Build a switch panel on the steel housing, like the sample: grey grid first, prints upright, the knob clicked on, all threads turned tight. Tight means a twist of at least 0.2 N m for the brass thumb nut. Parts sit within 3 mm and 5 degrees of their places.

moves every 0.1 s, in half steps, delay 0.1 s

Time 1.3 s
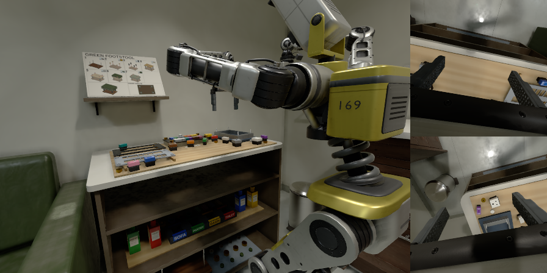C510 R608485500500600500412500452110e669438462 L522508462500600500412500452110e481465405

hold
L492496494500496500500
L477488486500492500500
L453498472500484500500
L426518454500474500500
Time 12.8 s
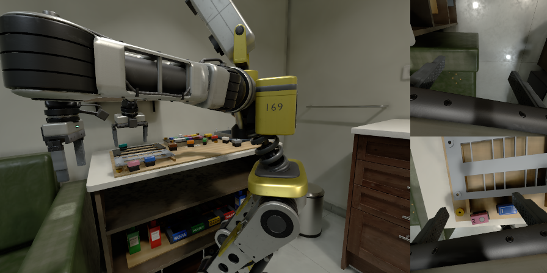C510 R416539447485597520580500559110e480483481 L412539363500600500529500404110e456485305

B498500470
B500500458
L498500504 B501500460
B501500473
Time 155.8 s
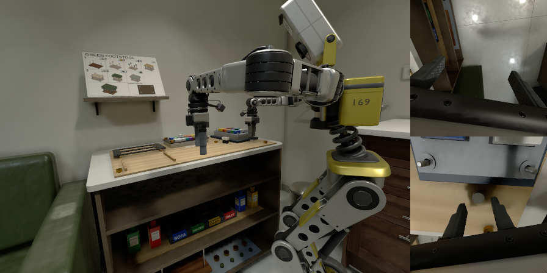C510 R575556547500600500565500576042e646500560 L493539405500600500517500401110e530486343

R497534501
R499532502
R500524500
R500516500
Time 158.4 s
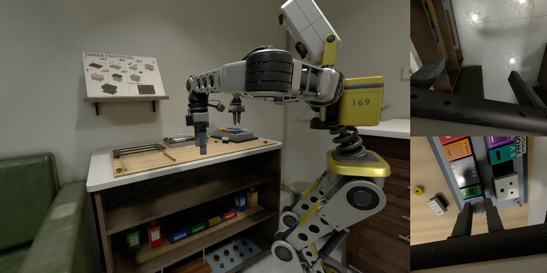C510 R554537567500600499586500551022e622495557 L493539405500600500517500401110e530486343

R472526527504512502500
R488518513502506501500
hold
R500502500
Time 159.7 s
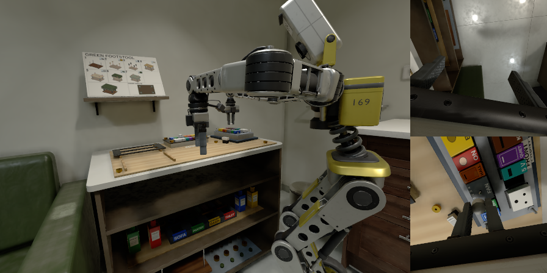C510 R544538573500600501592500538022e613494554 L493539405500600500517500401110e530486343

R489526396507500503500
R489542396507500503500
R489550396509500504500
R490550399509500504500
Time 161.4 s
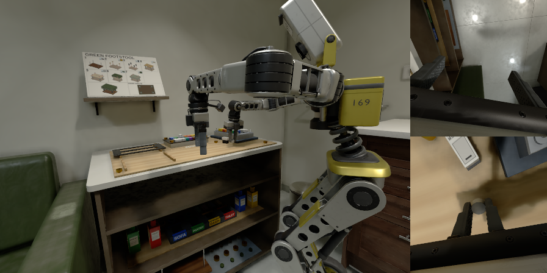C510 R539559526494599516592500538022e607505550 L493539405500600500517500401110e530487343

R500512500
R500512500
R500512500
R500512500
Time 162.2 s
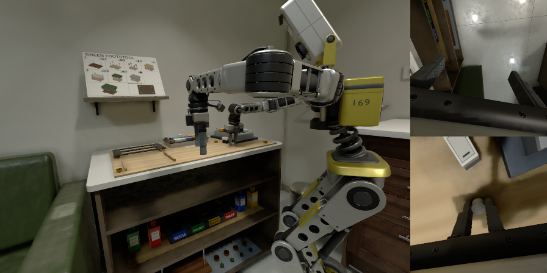C510 R539563526494599516592500538022e607507549 L493539405500600500517500401110e530487343

hold
R500498500500500500524
hold
R500500500
hold
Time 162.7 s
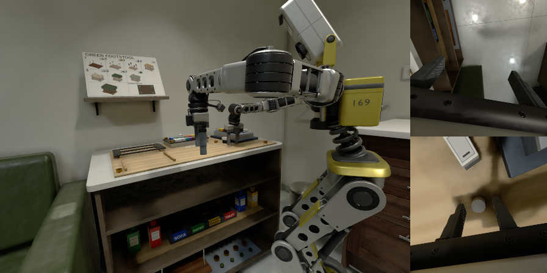C510 R539563526494599516592500538046e607507549 L493539405500600500517500401110e530487343

R500498500
R500490500
R500476500
R500454500
R502440501
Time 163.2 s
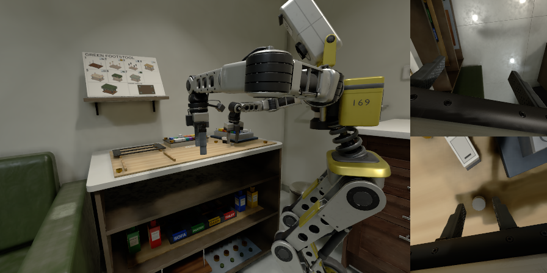C510 R539560526494599516592500538046e607506549 L493539405500600500517500401110e530487343

R500444500
R500462500
R500480500
hold
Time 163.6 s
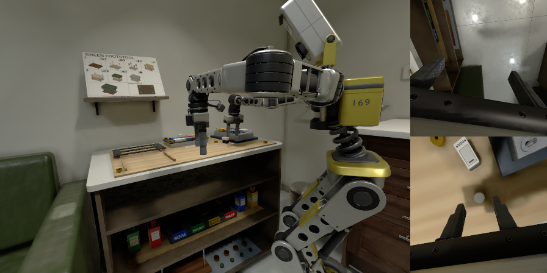C510 R539549526494599516592500538046e607501550 L493539405500600500517500401110e530487343

hold
R500502500496504498495
R500506500491508496500
R500520500483516495500
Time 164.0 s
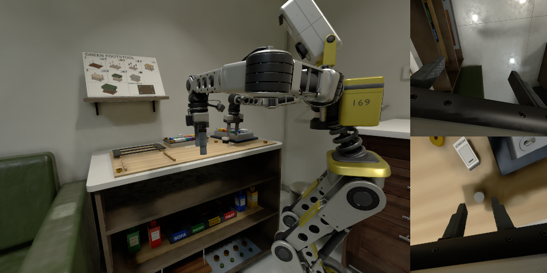C510 R539549526495599514593500536041e607501550 L493539405500600500517500401110e530487343

R500530500479520493500
R499530502483516495500
R498522499490510498500
R500514500494506498500
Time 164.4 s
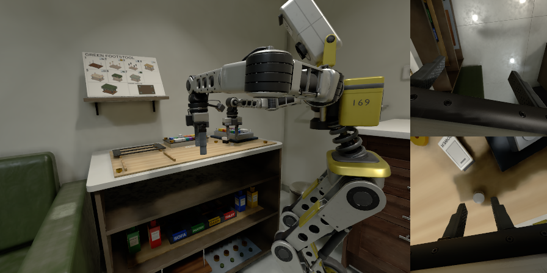C510 R539555527499600501597500525041e607504550 L493539405500600500517500401110e530487343

R500504500498502499500
hold
hold
R500512500
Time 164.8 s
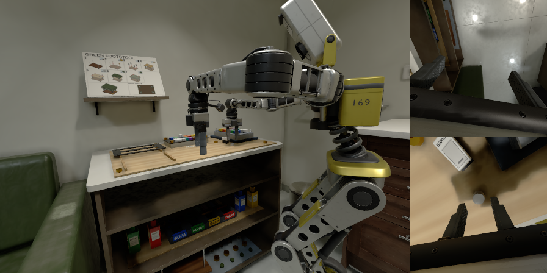C510 R539556526500600500597500524041e607505549 L493539405500600500517500401110e530487343

R500526500
R500534500
R500532500
R500524500
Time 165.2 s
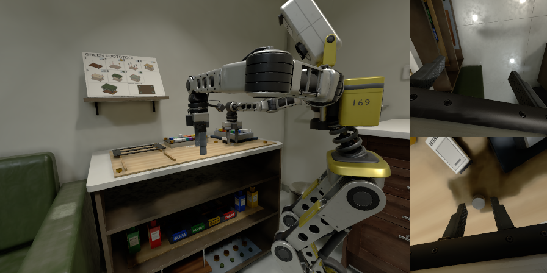C510 R539561526500600500597500524041e608507549 L493539405500600500517500401110e530487343

R500516500
R500508500
hold
hold
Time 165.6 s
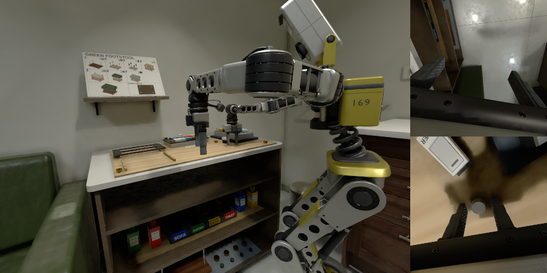C510 R539564526500600500597500524041e608509549 L493539405500600500517500401110e530487343

R500500500500500500460
R500500500500500500460
R500500500500500500470
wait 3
R500492500
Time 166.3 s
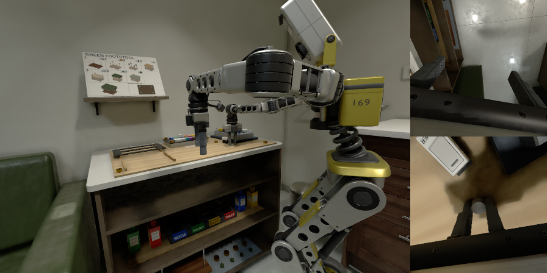C510 R539564526500600500597500524023e608509549 L493539405500600500517500401110e530487343

R501482503500502500500
R500464515500506500500
R503448529500510500500
R505434552500518500500
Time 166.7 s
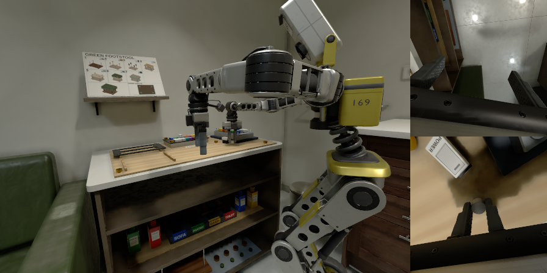C510 R539560528500600500598500522023e608507549 L493539405500600500517500401110e530487343

R509428573500526500500
R509434588500532500500
R512444598500536500500
R511454604500540500500
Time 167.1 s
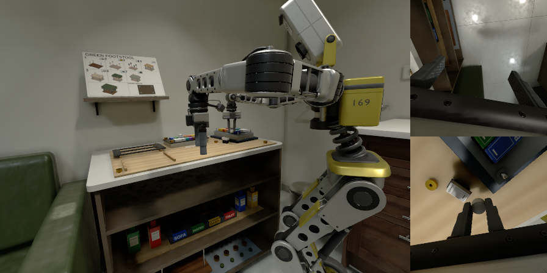C510 R541544545500600500600500500023e612500553 L493539405500600500517500401110e530487343

R512466609500540500500
R511484606500538500500
R511502600503536499500
R508516570503526499500
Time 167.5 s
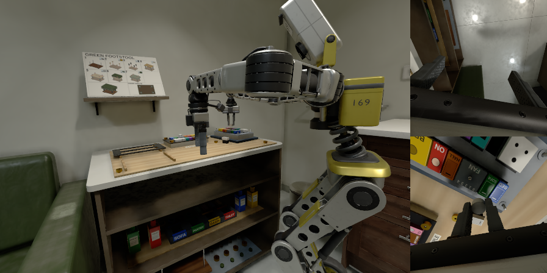C510 R544539568500600499596500471023e614496554 L493539405500600500517500401110e530487343

R504522538502514501500
R500518515502506501500
hold
hold
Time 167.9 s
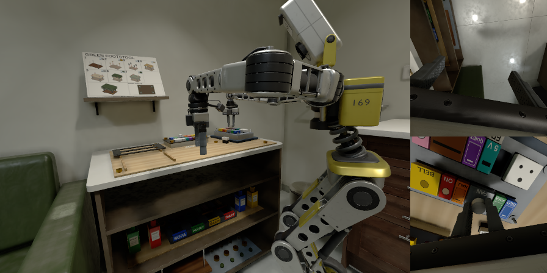C510 R545542576500600500592500462023e613496554 L493539405500600500517500401110e530487343

hold
hold
R498504499
R498508499
R500512500
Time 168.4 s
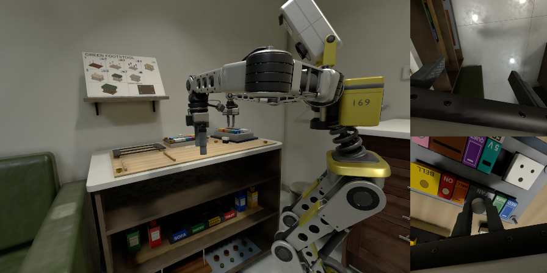C510 R544543575500600500592500462023e613496554 L493539405500600500517500401110e530487343

R500514500
R500514500
R500512500
R500514500
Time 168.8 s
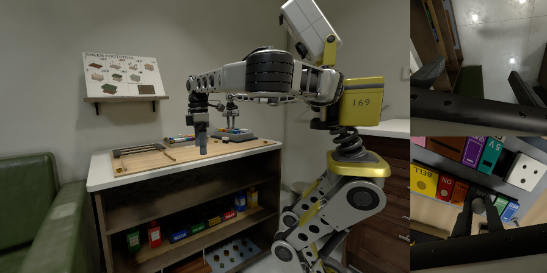C510 R544545575500600500592501462023e613497554 L493539405500600500517500401110e530487343

R500516500
R500520500
R500514500
R500514500
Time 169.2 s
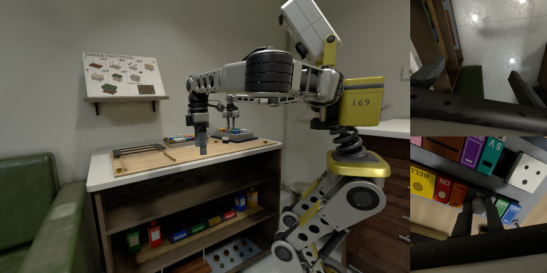C510 R544547575500600500592500462023e613498554 L493539405500600500517500401110e530487343

R500520500
R500524500
R500528500
R500530500
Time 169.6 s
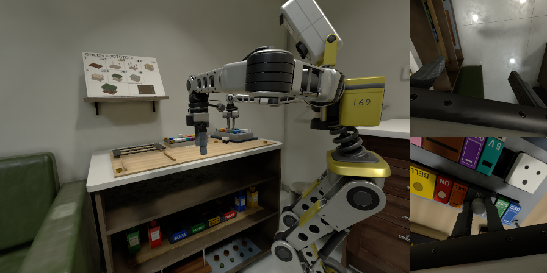C510 R544547575499600501592501462023e613498554 L494539405500600500517500401110e530487343

R500532500
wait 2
R500526500
R500518500
R500510500
R500504500
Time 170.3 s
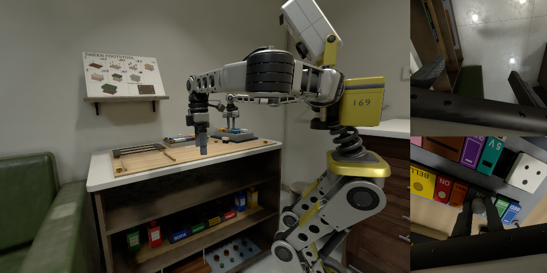C510 R544547575499600501592501462023e613498554 L494539405500600500517500401110e530487343

R500502500
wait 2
R500498500
R500496500
R497494501
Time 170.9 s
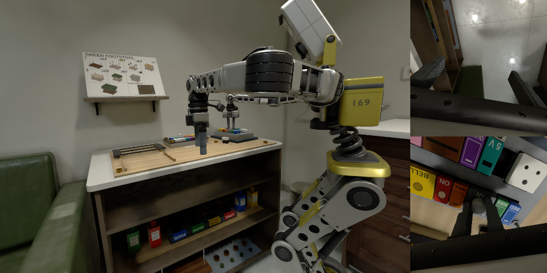C510 R544547575500600500592500462023e613498554 L493539405500600500517500401110e530487343

R498492499
hold
hold
hold
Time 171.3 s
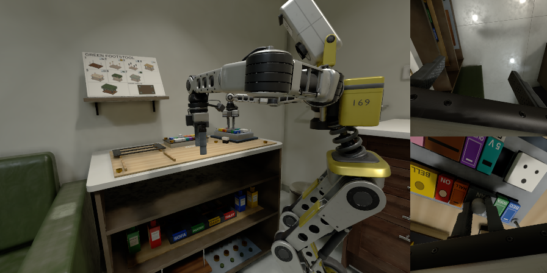C510 R544545575500600500592500462023e613498554 L493539405500600500517500401110e530487343

R499502502
R500506500
R500508500
hold
R500502500
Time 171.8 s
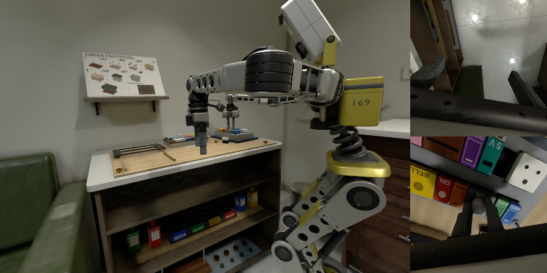C510 R544547575500600500592500462023e613498554 L493539405500600500517500401110e530487343

R500502500500500500510
R500500500500500500509
hold
R500500500
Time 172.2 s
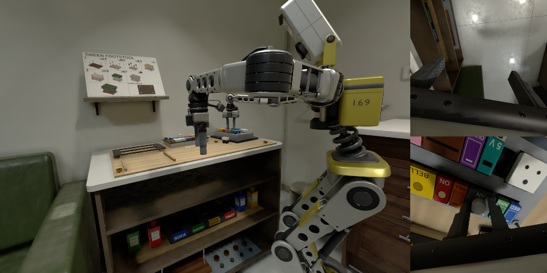C510 R544547575500600500592500462032e613498554 L493539405500600500517500401110e530487343

hold
R500494500
R500484500
R499470497
R496464490500504500500
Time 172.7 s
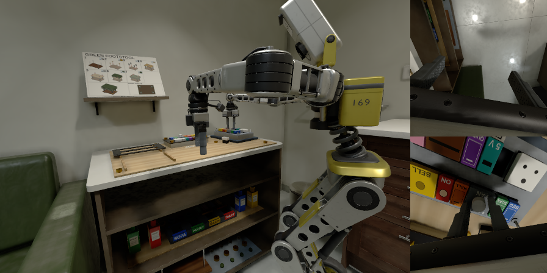C510 R544544575500600500592500462032e613497554 L493539405500600500517500401110e530487343

R485470463500516500500
R471484438500528500531
R461504417498536499500
R458522407498538499500
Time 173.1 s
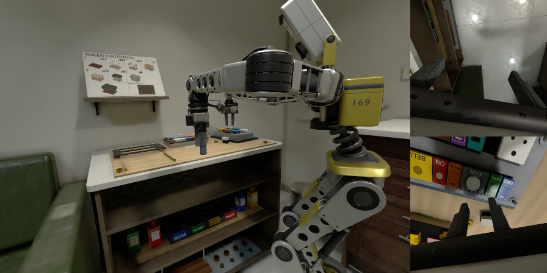C510 R541539568500600501588501452034e611495553 L493539405500600500517500401110e530487343

R461536411500538500500
R467542424500534500500
R476540447500524500500
R486532471500512500500
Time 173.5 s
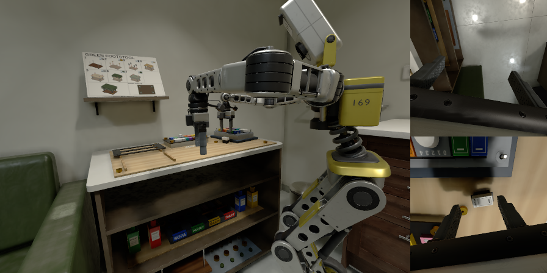C510 R533546549500600500571500430063e604500549 L493539405500600500517500401110e530487343

R494516489
R499506497
hold
hold
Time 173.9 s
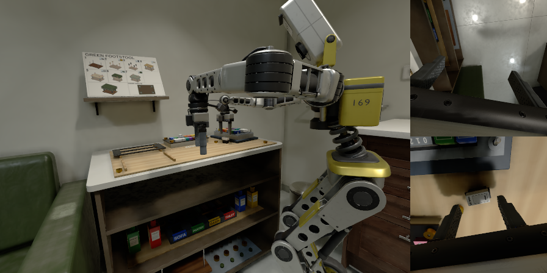C510 R531550545500600501567500426063e602502547 L493539405500600500517500401110e530487343

R501512503498502499500
R501526503
R499534502
R499534502
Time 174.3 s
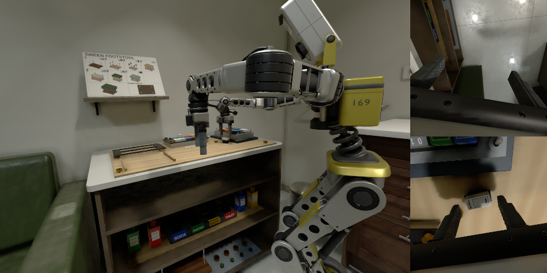C510 R531554546500600500567499425063e603503547 L493539405500600500517500401110e530487343

R500528500
R500518500
R500508500
hold
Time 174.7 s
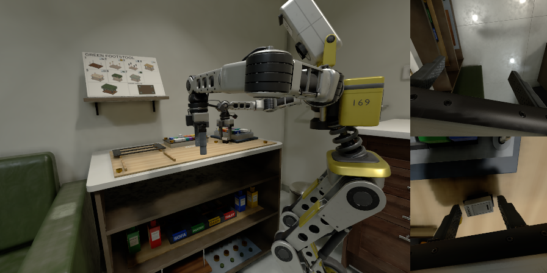C510 R531559546500600500567500426063e603506546 L493539405500600500517500401110e530487343

hold
R500500500500500500460
R500500500500500500460
R500500500500500500460
R500500500500500500490
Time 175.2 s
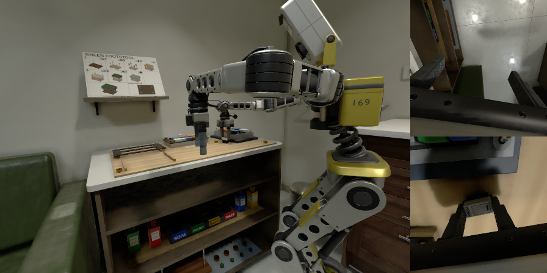C510 R531559546500600500567500425043e603506546 L493539405500600500517500401110e530487343

R500500500500500500490
R500500500500500500490
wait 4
R500490500
R502478501500496500500
R506456507500476500500
R512440513500454500500
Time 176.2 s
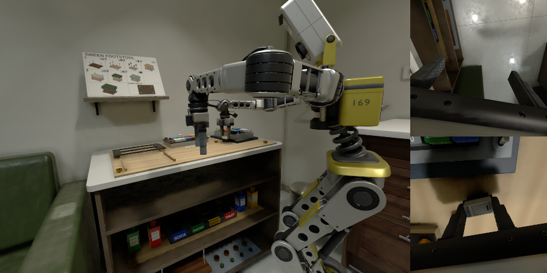C510 R531556546500600500569500428043e603505547 L493539405500600500517500401110e530487343

R517442518500436500500
R518452520500424500500
R519460523500418500500
R518462525500416500500
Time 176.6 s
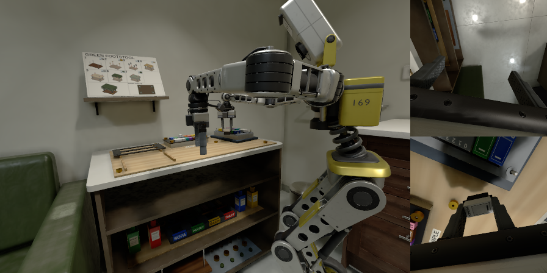C510 R534544550500600500595500470043e605499549 L493539405500600500517500401110e530487343

R519462523500416500500
R519464523500416500500
R521468524500418500500
R521472524500418500500
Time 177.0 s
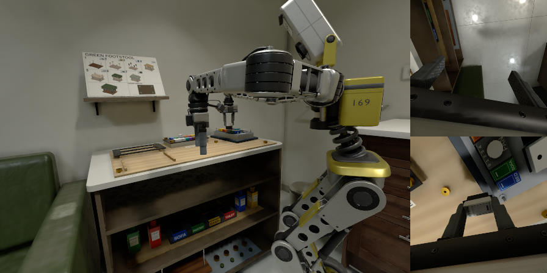C510 R539536555500600500595500531043e609495552 L493539405500600500517500401110e530487343

R519478523500416500500
R519486523500416500500
R519490523500416500500
R519490523500416500500
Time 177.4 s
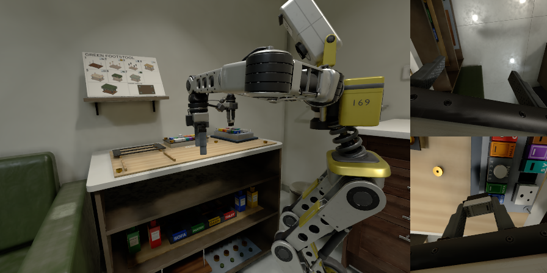C510 R542532560500600500565500576043e613492554 L493539405500600500517500401110e530487343

R519490523500416500500
R519492523500418500500
R521496524500418500500
R521500524500416500500
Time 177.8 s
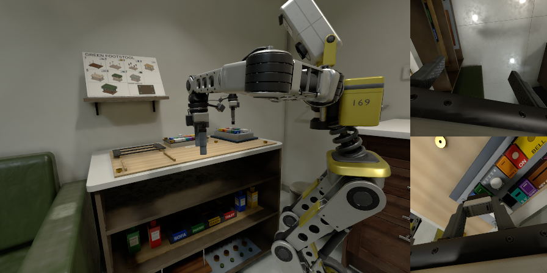C510 R546530565500600500509500600043e616491555 L493539405500600500517500401110e530487343

R519500523500416500500
R519500523500416500500
R519500523500416500500
R519500523500416500500
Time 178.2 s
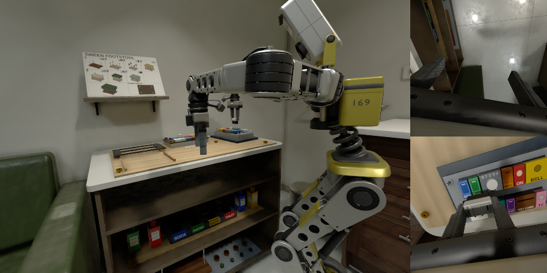C510 R551530570500600500442500581043e620490557 L493539405500600500517500401110e530487343

R519500523500416500500
R519500523500418500500
R519502523500418500500
R519506523500416500500
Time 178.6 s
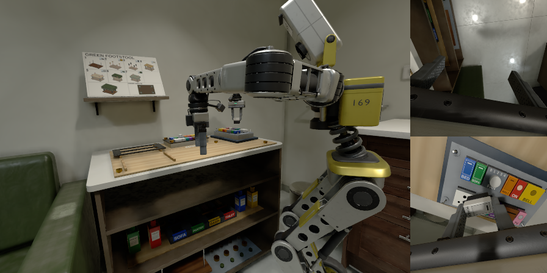C510 R555530575500600500406500533043e623490558 L493539405500600500517500401110e530487343

R521510524500416500500
R521514524500418500500
R518526520500420500500
R516538519500430500500
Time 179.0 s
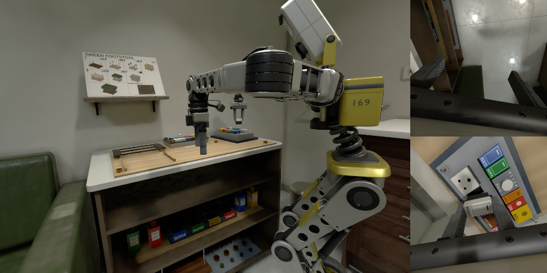C510 R560533580500600500404500472043e627491559 L493539405500600500517500401110e530487343

R510536513500456500500
R504524506500482500500
R502512501500494500500
R500504500
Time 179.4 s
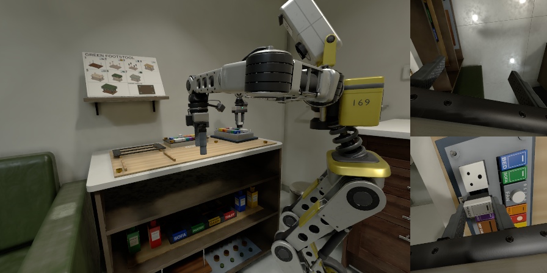C510 R561539583500600499415500447043e629493559 L493539405500600500517500401110e530487343

hold
hold
R498508499
R498516499
R499524497
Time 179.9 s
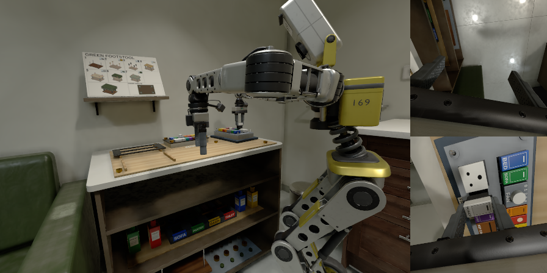C510 R561541582500600500416500446043e629494559 L493539405500600500517500401110e530487343

R499528497
R500528500
R500526500
R500524500
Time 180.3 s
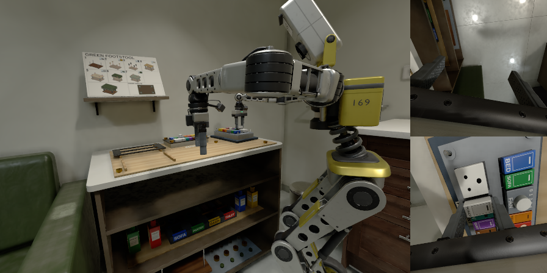C510 R561546582500600499416500446043e629496559 L493539405500600500517500401110e530487343

R500524500e500502500
R500518500
R500512500502500501500
R500508500
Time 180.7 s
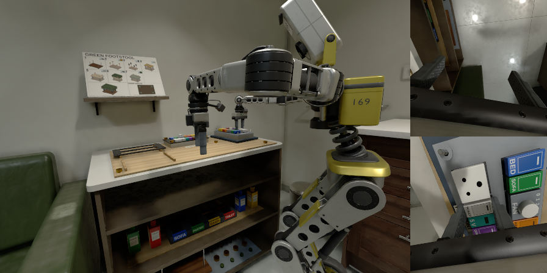C510 R561551582500600500416500446043e629497559 L493539405500600500517500401110e530486343

hold
hold
R500500500
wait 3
R500500500500500500510
hold
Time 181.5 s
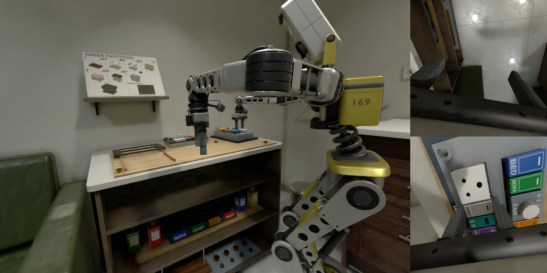C510 R561551582500600500416500446043e630497559 L493539405500600500517500401110e530486343

hold
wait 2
R500494500
R500484500
R500468500500502500500
